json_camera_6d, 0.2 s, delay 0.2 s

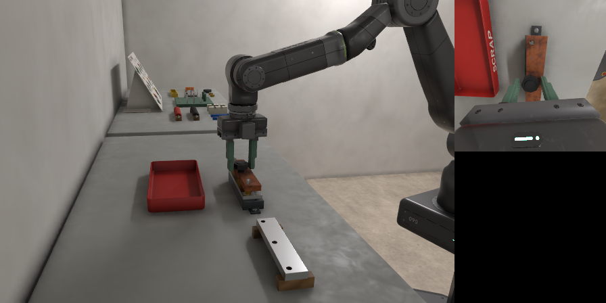R 34 32 900, -1 95 31, 95 -8 29, 43. Base. Camera 391, 2 -95 -31
{"arm": {"position": [0.034, 0.032, 0.900], "rotation": [-0.301, -0.301, 0.905, 0.954, -0.082, 0.290], "gripper": 0.043}, "base": [0.000, 0.000, 0.000]}

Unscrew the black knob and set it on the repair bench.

{"arm": {"position": [0.034, 0.033, 0.900], "rotation": [0.512, -0.267, 0.816, 0.859, 0.171, -0.483], "gripper": 0.043}, "base": [0.000, 0.000, 0.000]}
